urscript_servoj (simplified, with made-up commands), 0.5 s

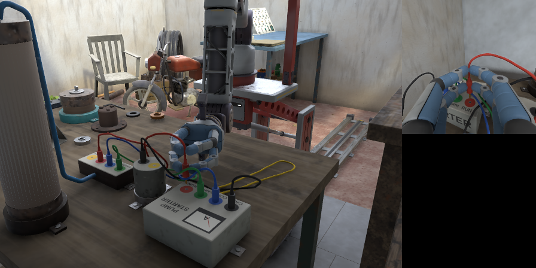R joints -27 59 106 5 -77 89, 971 335 117, 92 38 3, 38 -92 -1, 0, tips 19 -7 147, 18 8 148, -18 12 146, -18 -11 146. Torso joints 421. Camera 1405 703 395, -73 -57 -38, -61 80 -1
servoj([-0.4766, 1.0338, 1.8466, 0.0859, -1.3358, 1.5552])
rq_move(255)
set_thumb([0.019, -0.007, 0.147])
set_index([0.018, 0.008, 0.148])
set_middle([-0.018, 0.012, 0.146])
set_ring([-0.018, -0.011, 0.146])
set_torso([0.421])

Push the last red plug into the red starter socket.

servoj([-0.4976, 1.0210, 1.9045, 0.1064, -1.3811, 1.5557])
set_thumb([0.019, 0.011, 0.138])
set_index([0.018, -0.018, 0.133])
set_middle([-0.018, -0.010, 0.136])
set_ring([-0.018, 0.011, 0.135])
